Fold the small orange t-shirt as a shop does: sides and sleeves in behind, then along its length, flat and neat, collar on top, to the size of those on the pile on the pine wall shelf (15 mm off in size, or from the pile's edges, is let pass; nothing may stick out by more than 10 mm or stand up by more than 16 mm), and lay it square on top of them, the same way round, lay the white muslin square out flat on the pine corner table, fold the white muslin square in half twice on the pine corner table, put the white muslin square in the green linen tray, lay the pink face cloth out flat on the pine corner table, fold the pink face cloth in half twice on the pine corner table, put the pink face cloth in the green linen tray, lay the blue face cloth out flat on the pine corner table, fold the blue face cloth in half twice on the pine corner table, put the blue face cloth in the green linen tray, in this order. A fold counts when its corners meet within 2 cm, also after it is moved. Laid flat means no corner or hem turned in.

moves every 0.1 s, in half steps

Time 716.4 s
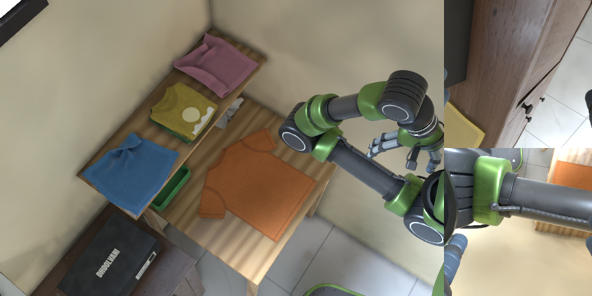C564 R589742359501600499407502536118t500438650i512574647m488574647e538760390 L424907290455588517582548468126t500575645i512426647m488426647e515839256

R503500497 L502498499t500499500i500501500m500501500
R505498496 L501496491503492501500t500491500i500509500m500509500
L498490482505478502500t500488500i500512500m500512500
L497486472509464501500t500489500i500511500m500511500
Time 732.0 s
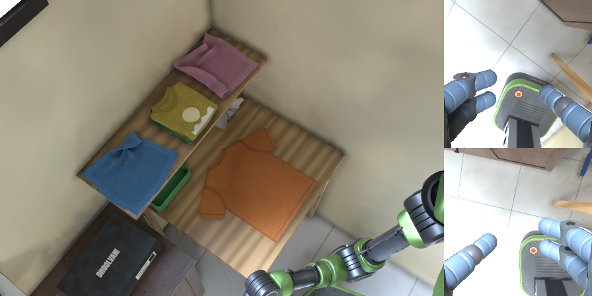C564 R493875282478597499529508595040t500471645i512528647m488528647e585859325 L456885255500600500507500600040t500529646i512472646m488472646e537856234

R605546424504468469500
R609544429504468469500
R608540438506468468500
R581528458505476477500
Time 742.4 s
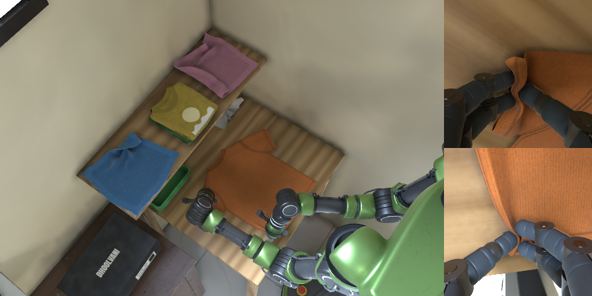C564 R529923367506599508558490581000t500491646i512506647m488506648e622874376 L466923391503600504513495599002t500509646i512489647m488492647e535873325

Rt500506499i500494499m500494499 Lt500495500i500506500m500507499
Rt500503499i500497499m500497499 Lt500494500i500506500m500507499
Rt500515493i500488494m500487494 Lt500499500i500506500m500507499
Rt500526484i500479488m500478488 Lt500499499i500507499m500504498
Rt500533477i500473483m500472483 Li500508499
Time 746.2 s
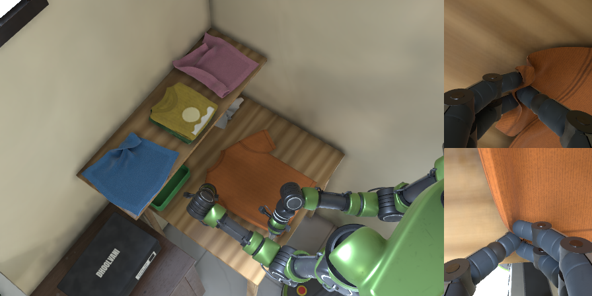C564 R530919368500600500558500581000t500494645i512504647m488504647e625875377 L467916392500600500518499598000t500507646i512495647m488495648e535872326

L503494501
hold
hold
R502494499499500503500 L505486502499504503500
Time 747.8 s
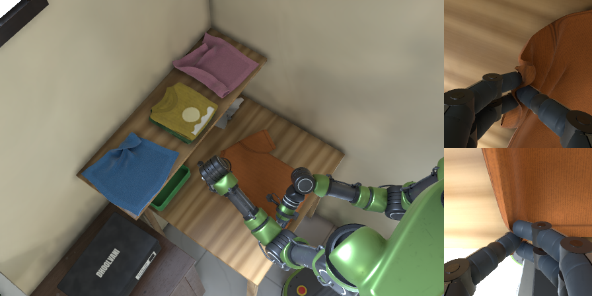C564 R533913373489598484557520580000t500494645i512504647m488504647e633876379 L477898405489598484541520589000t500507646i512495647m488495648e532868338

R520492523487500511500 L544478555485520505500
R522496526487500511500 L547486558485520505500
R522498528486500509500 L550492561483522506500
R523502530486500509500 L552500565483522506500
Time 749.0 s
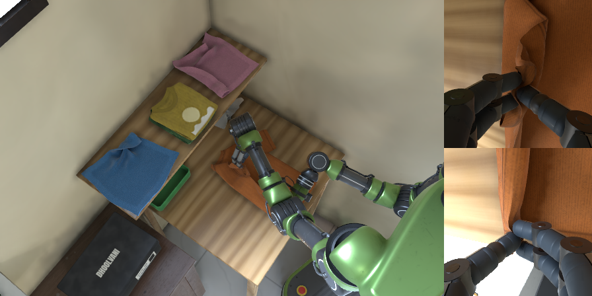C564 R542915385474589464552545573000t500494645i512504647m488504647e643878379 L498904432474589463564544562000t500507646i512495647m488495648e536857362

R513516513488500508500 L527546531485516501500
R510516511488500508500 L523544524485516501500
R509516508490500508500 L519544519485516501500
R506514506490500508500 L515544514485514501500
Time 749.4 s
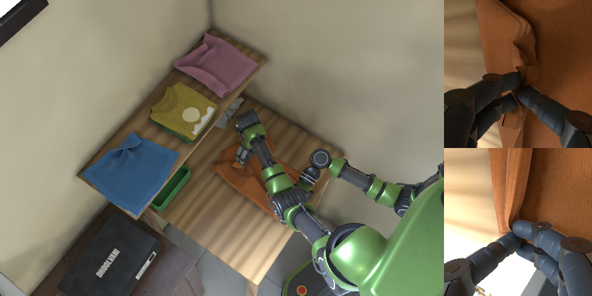C564 R543917386470586458550551570000t500494645i512504647m488504647e644878379 L501912436471586458569550552000t500507646i512495647m488495648e537852369

R506514504490500508500 L512542511487514500500
R503512503492500507500 L509540508487512500500
R503512501492500507500 L508536504489510499500
L504524501492508501500
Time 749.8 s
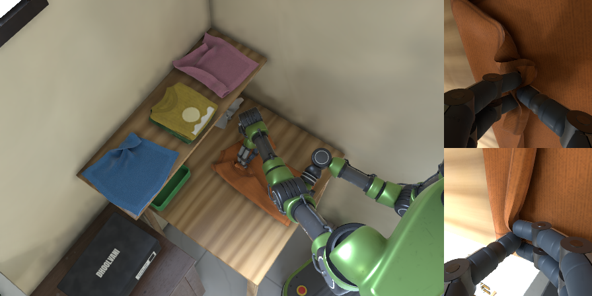C564 R544919387467582454548557567000t500494645i512504647m488504647e644878379 L502918438468583454572553544000t500507646i512495647m488495648e537846375

hold
hold
L501500497
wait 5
R499500498 L501498496
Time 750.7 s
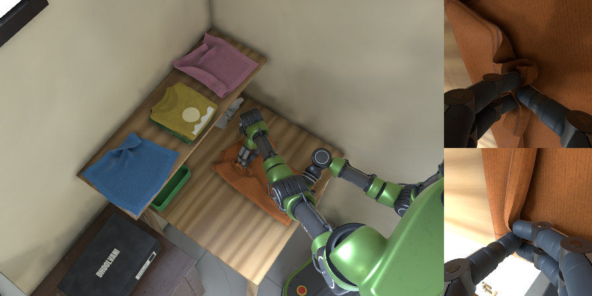C564 R544920387467582453547558567000t500494645i512504647m488504647e644878379 L502919438467582453573554542000t500507646i512495647m488495648e537844377

hold
hold
hold
hold
R498492494505500496500 L494482489508496499500
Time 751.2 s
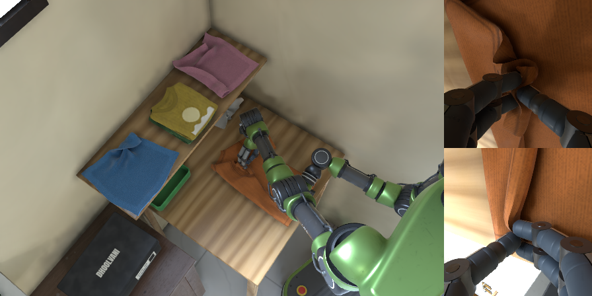C564 R544920387467582453547557567000t500494645i512504647m488504647e644878379 L502919437467582453573554543000t500507646i512495647m488495648e537844377

R494486489510500492500 L490466482514490497500
R493482485515500489500 L485454474520488495500
R490480482517500488500 L481448470521486495500
R490480482517500488500 L481448468521484495500
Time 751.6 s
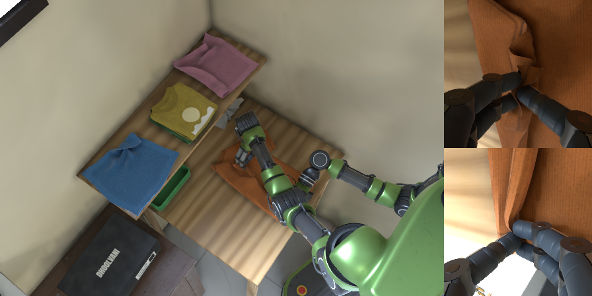C564 R542918385471587460550549571000t500494645i512504647m488504647e643878379 L500913434471587460571547552000t500507646i512495647m488495648e537852368

R490478482517500488500 L478450467521484495500
R489482480517500488500 L474452462521484495500
R487482479517500488500 L471456457521482495500
R483484476517500488500 L467458452521482493500
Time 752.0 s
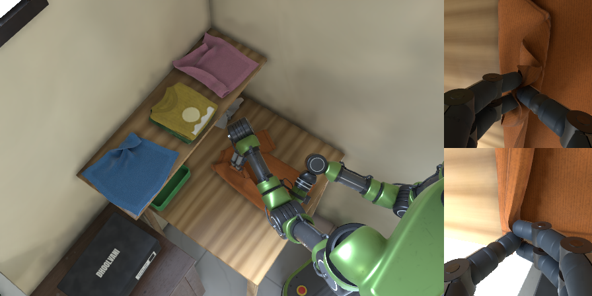C564 R541915383478592468553539575000t500494645i512504647m488504647e642877379 L496906429477592469567538564000t500507646i512495647m488495648e536859360

R482486472518500490500 L463462447521480493500
R482488472520500489500 L463468447521480493500
R482490472519500487500 L463474447521480493500
R482494472517500488500 L463482447519480494500
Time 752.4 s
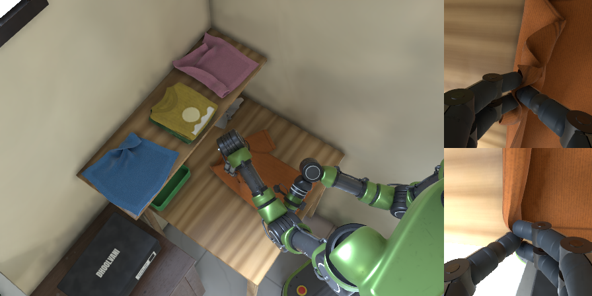C564 R538913379484596477556528578000t500494645i512504647m488504647e639877379 L490901421484596477561528575000t500507646i512495647m488495648e534863351

R482498472517500488500 L463492447519478494500
R482502472517500488500 L462500450518478492500
R484504472517502488500 L464508451520478491500
R483506474517502488500 L465512453518480492500
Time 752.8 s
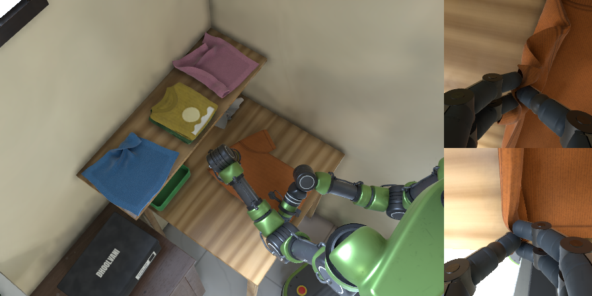C564 R535914375490599486557517580000t500494645i512504647m488504647e634877379 L484901413491599486552517584000t500507646i512495647m488495648e533867343

R485506475516500490500 L467516454518480492500
R486508477514500491500 L471520459515482493500
R489510480512500492500 L474522462513484494500
R490512482512500492500 L478526467511486494500
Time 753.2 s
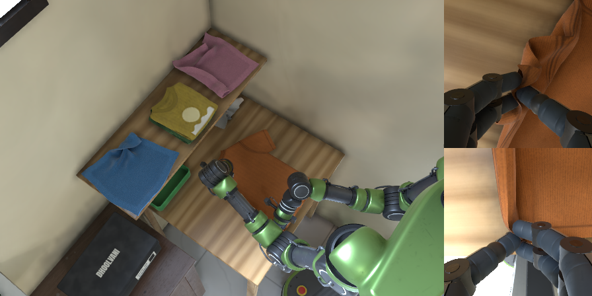C564 R533915372495600493558509581000t500494645i512504647m488504647e630876378 L480904408495600493545508589000t500507646i512495647m488495648e533869337

R490512484511500494500 L480526471511486494500
R494512487507500496500 L486524477
R495510491 L490520482506492498500
R501506497498500501500 L499512496500498500500
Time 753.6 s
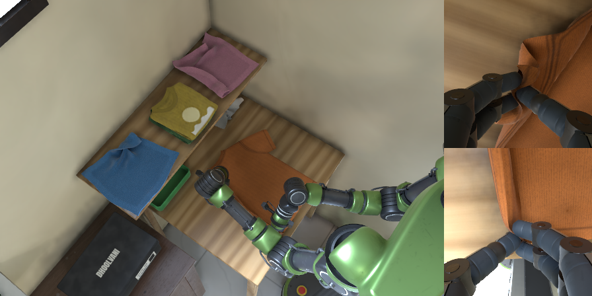C564 R531918370498600498558503581000t500494645i512504647m488504647e628875378 L477908404499600498540503592000t500507646i512495647m488495648e534870333

R506502504495500504500 L509504508495504504500
R510498511490500508500 L518496521488512508500
R513494514487500511500 L524490528484516510500
R516494516483500512500 L528488533482518510500
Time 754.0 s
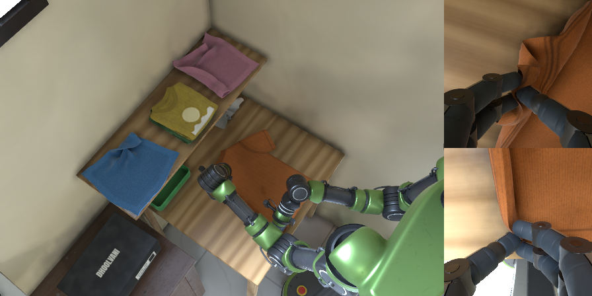C564 R532917371494600492558509581000t500494645i512504647m488504647e630876378 L479908407495600492544510589000t500507646i512495647m488495648e534870335

R517492518482500515500 L529488535480518511500
R517496518482500515500 L529494537479520512500
R515496520480500515500 L531498536479520512500
R515500520480500515500 L531506536476520510500
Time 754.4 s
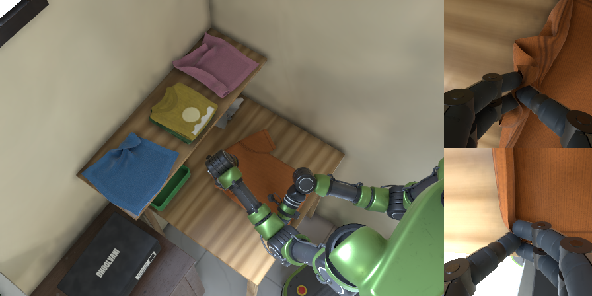C564 R534917374487597482557522579000t500494645i512504647m488504647e635877379 L483908412487597482553522582000t500507646i512495647m488495648e534868341

R515500520478500516500 L532510538476520510500
R517502518478500516500 L529514537474520511500
R517506518478500516500 L529516535474520511500
R514506516478500516500 L527520529474518511500
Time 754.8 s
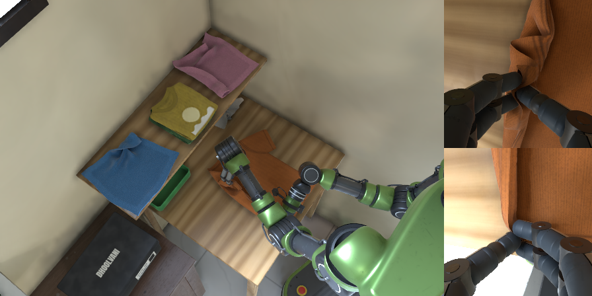C564 R536917376480594472554535576000t500494645i512504647m488504647e639877379 L486910417481594471559535573000t500507646i512495647m488495648e534864349

R513508514478500516500 L524524526476516510500
R513510513480500515500 L520530523476516510500
R511510513480500515500 L518532521476514510500
R510512511480500515500 L517534520476514510500
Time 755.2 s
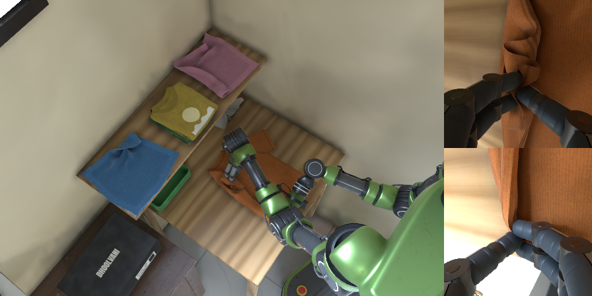C564 R538919378472588461551548572000t500494645i512504647m488504647e642877379 L489914421473588461562547562000t500507646i512495647m488495648e535861356

R510510511479500513500 L517534518477512508500
L513524513483510506500
R504504505492500507500
R502502499497500503500
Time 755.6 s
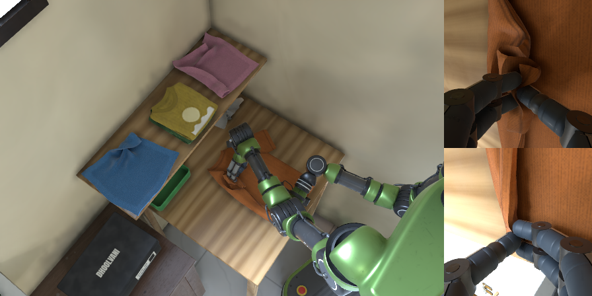C564 R539920380467582453548557567000t500494645i512504647m488504647e643878379 L491919423467582453564556553000t500507646i512495647m488495648e536857362

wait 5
L502500499
hold
hold
R502498499
hold
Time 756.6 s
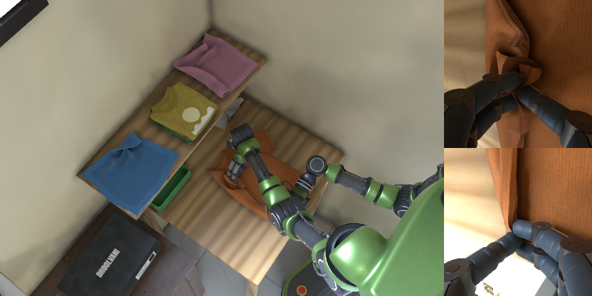C564 R539920380467582453548557567000t500494645i512504647m488504647e643878379 L491919423467582453564556553000t500507646i512495647m488495648e536857362

hold
R503500501 L497498503499502498500
R503500503 L494498506499504498500
R506500504 L491500510497506497500
R506500504 L491500510497508497500
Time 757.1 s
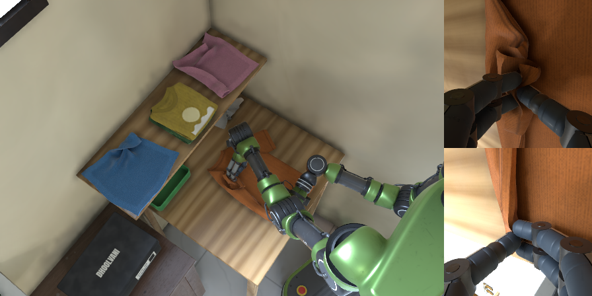C564 R539920380467582453548557567000t500494645i512504647m488504647e643878379 L491919424467582453565556552000t500507646i512495647m488495648e535856363

R506500504 L491500510496508495500
R506500504 L490500508496508495500
R506498504 L490498508496508495500
R506500504 L490500508499508496500
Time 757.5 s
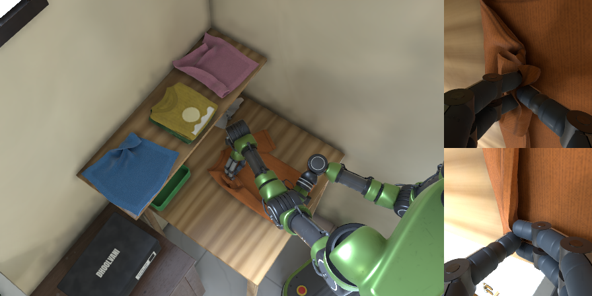C564 R540920381467582453548557567000t500494645i512504647m488504647e643878379 L489919426467582453569555547000t500507646i512495647m488495648e533852367

hold
R503500501
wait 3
R502498499i500475485m500474485 L500498500t500468479i500524486m500527484
R503496501t500519487i500484490m500484490 L503498501t500479487i500514491m500517490
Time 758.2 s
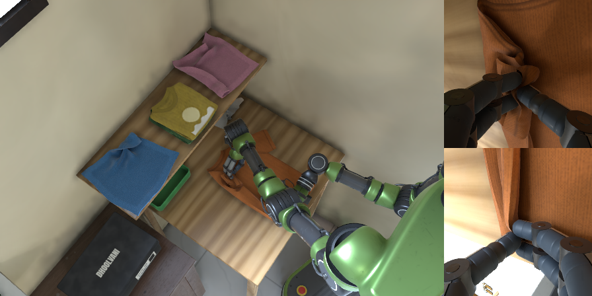C564 R540920382467582453548557567000t500494645i512504647m488504647e643878379 L488919427467582454570554546000t500507646i512495647m488495648e532851368

Rt500499497i500504497m500503497 L503496501498500501500t500501497i500495498m500496497
R503496501t500484500i500517499m500516499 Lt500518500i500481500m500481499
Rt500481502i500520501m500519500 L503496501t500522501i500479501m500479500
R503496501t500480502i500518501m500519501 L503496501500500500500t500522502i500481501m500479501
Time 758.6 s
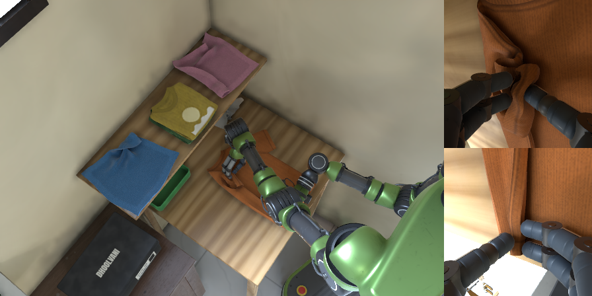C564 R540920382467582453548557567014t500484644i512515646m488514646e643878379 L488919427466582453570555545019t500519645i512482646m488483646e532850368

R505496502t500491501i500509501m500510501 L504496501t500509500i500492500m500491500
R505496502t500498500i500502500m500503500 L505496502t500501500m500498500
R506496504 L508496504i500501500
R506496506m500499500 L508496506
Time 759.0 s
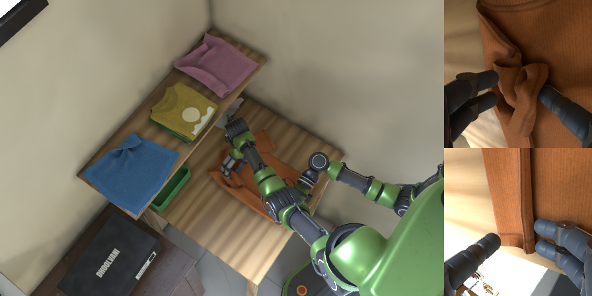C564 R541919383467582453548558567032t500475645i512523646m488524646e643878379 L489919428467582453570555545036t500527646i512474647m488474647e532850369

R507496508 L511496507
R510496509 L511494509
R510494511502500499500 L515492512502500499500
R513490514 L515488514504498499500
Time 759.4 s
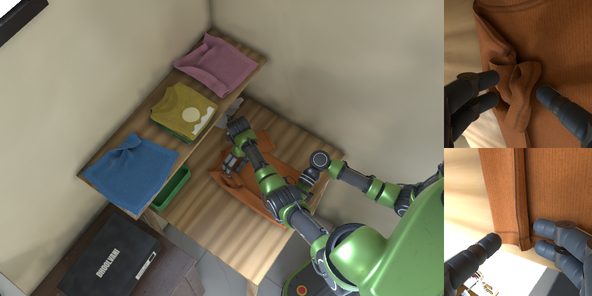C564 R542919385467582453548557567031t500476645i512523646m488523646e644878379 L490918429467582453570555545035t500527646i512474647m488474647e533849370

R515484518505500496500 L520482516506496498500
R518478521507500496500 L524474519509494497500
R519474525510500492500 L529468522512492498500
R522470526512500492500 L529464524516490497500
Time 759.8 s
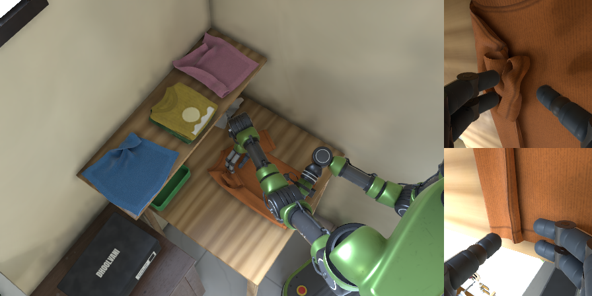C564 R544917387468584455549555568030t500476645i512523646m488523646e644878379 L493916432468584455570552549035t500527646i512474647m488474647e534850370

R522468528514500491500 L532462525516490497500
R523468530514500491500 L532460527518488496500
R523468530513500489500 L533460529518488496500
R522468528511500490500 L532462527515490495500
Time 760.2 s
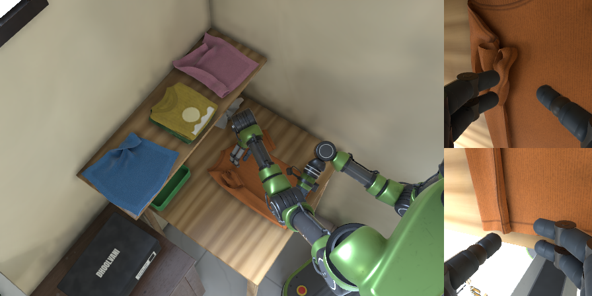C564 R548911393473588462551547572030t500476645i512523646m488523646e644878379 L498909437473588462567546558035t500527646i512474647m488474647e536852369

R515476520508500493500 L523472518511492496500
hold
hold
R502498499502500499500 L502496499
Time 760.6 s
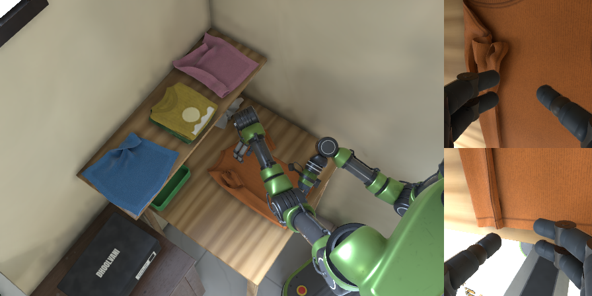C564 R550909396475590465553543573030t500476645i512523646m488523646e644878379 L501906440476591465566542562035t500527646i512474647m488474647e536852368

hold
hold
L493502485508504493500
L484506472516508486500
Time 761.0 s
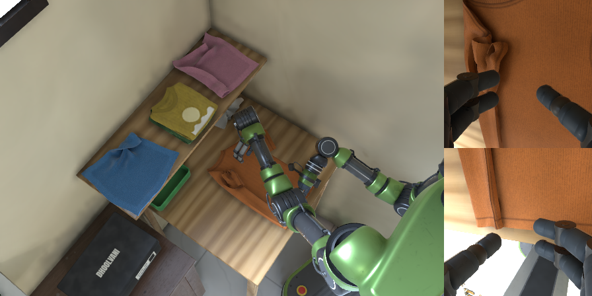C564 R550909396475591466553542574030t500476645i512523646m488523646e644878379 L501906440476591466567541563035t500527646i512474647m488474647e536853368

L478512459523510482500
R501498497 L476514455526512478500
L476514453526512478500
L474514454526512478500
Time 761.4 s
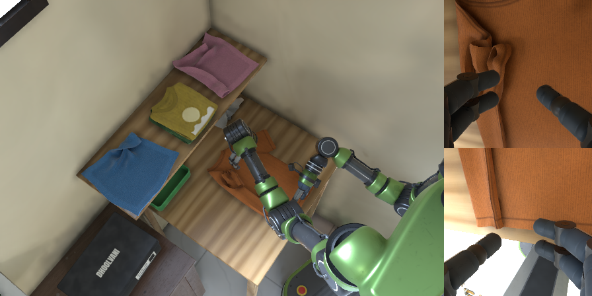C564 R550909396475591466553542574030t500476645i512523646m488523646e644878379 L498908434485597480574525563035t500527646i512474647m488474647e534859358

L475514458525512479500
L478516461523510480500
L483518468520508483500
L485520475514506487500
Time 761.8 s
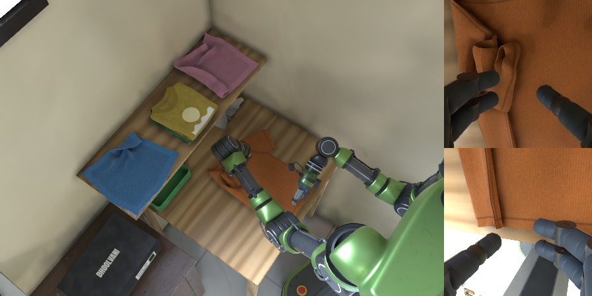C564 R550909396475591466553542574030t500476645i512523646m488523646e644878379 L494911428495600493579508560035t500527646i512474647m488474647e532863351

L490522482512504492500
L491524486
L495524491505500496500
L495526491503500497500
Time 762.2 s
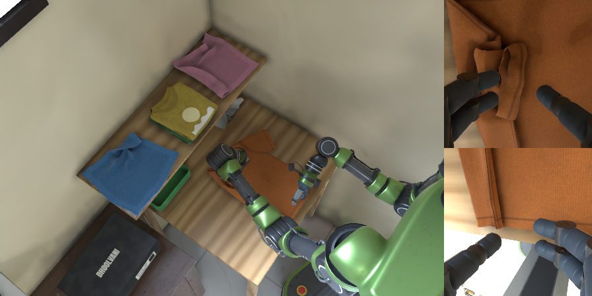C564 R550909396475591466553542574030t500476645i512523646m488523646e644878379 L492915426499600498580502559035t500527646i512474647m488474647e531864348

L498524494503500497500
L498524494
L501524497
L501522497
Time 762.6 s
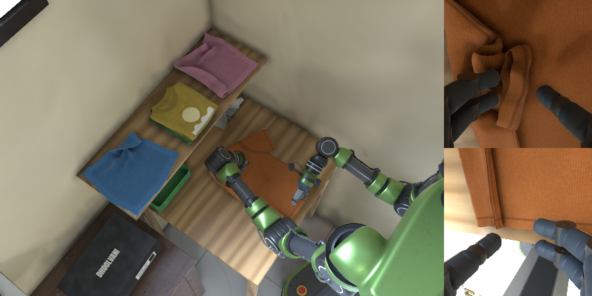C564 R550909396475591466553542574030t500476645i512523646m488523646e644878379 L492919425500600499580500559035t500527646i512474647m488474647e531864347

L502516499
hold
hold
hold
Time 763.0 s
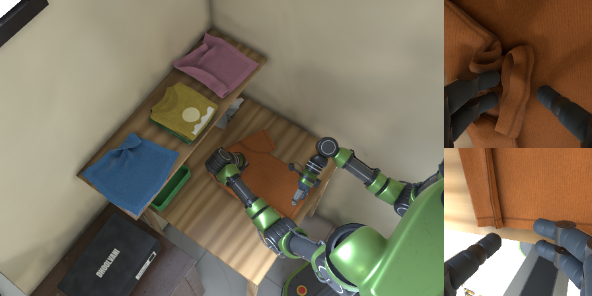C564 R550909396475591466553542574030t500476645i512523646m488523646e644878379 L492921425500600500580500559035t500527646i512474647m488474647e531864347

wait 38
L504500499t500496500i500504500m500504500
L504500501t500495500i500505500m500505500
L507500502t500495500i500505500m500505500
Lt500495500i500505500m500505500
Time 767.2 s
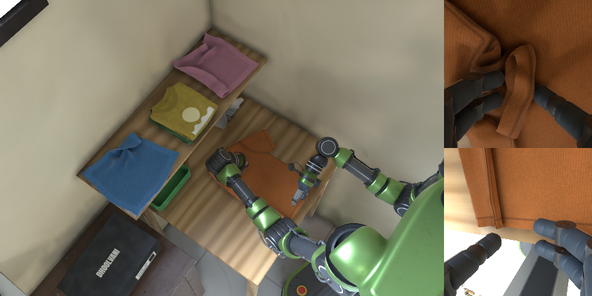C564 R550909396475591466553542574030t500476645i512523646m488523646e644878379 L492921426500600500580500559026t500522646i512479647m488479647e531864347

L507500502t500495500i500505500m500505500
L507500502t500495500i500505500m500505500
L508500504t500495500i500505500m500505500
L508498504t500495500i500505500m500505500
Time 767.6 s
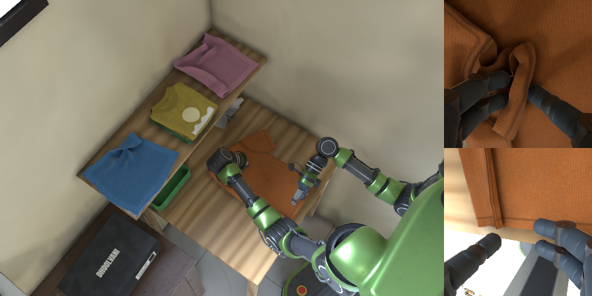C564 R550909396475591466553542574030t500476645i512523646m488523646e644878379 L493922426500600500580500559015t500516646i512484647m488484647e532864347

L508498504t500495500i500505500m500505500
Lt500495500i500505500m500505500
Lt500495500i500505500m500505500
Lt500495500i500506500m500506500
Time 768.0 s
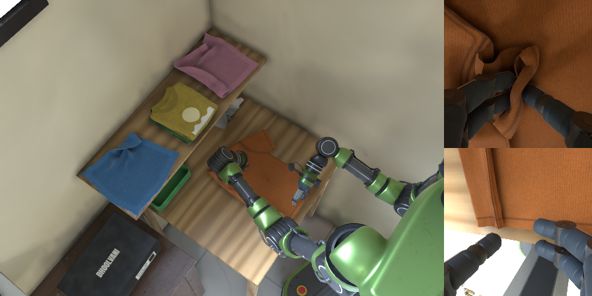C564 R550909396475591466553542574030t500476645i512523646m488523646e644878379 L494921427500600500580500559005t500511646i512489647m488489647e532864347

L502500499t500494500i500506500m500506500
Lt500494500i500506500m500506500
Lt500494499i500506499m500507499
Lt500495499i500507499m500508499
Lt500492496i500507497m500507497
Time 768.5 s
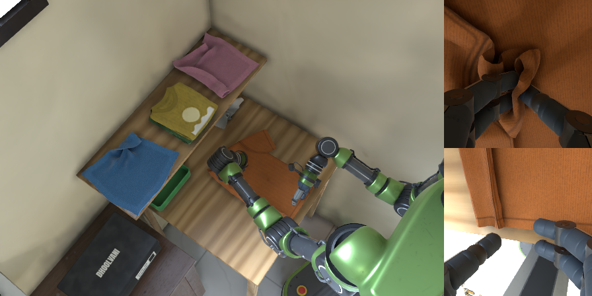C564 R550909396475591466553542574030t500476645i512523646m488523646e644878379 L494922427500600500580500559000t500508647i512494648m488493649e532864348

Lt500479489i500516492m500516492
Lt500468480i500524486m500525486
Lt500466477i500527484m500528484
Lm500527484
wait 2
L505496502495500504500
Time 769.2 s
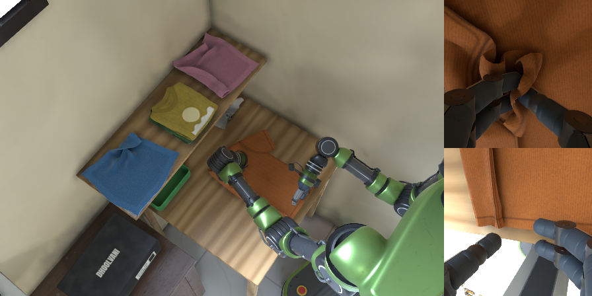C564 R550909396475591466553542574030t500476645i512523646m488523646e644878379 L494922427500600499580500559000t500505646i512495647m488494647e532864348

L508492504488502508500
L509488508485502511500
L510488509481504513500
L510488509482504515500
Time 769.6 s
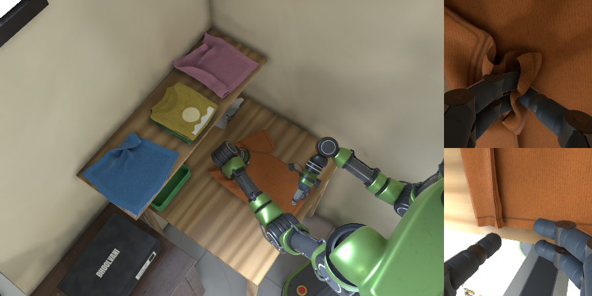C564 R550909396475591466553542574030t500476645i512523646m488523646e644878379 L495920428494599491581510558000t500505646i512495647m488494647e532863350

L510488509480504515500
L511488509480504515500
L511488509479502513500
L512492511481502513500
